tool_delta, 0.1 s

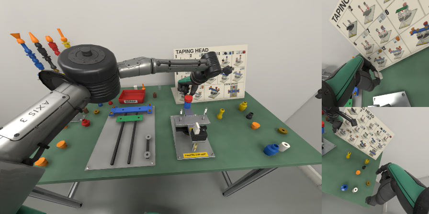R 448 188 207, 0 100 -1, 3 1 100, 53, tips 15 0 124, 15 93 125, 6 44 74, -10 40 66, -22 39 60. L 121 326 447, -11 99 -4, 27 -1 -96, 4, tips 15 -35 123, 16 -63 125, 7 -44 66, -10 -41 58, -21 -40 53. Base. Head 12 31. Camera 404, -2 65 76, 100 4 0

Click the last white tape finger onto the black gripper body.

R500500500i500500500m500500500r500500500l500500500 L504530453501500505496t504470485i505532485m500500497r500499499l500499498
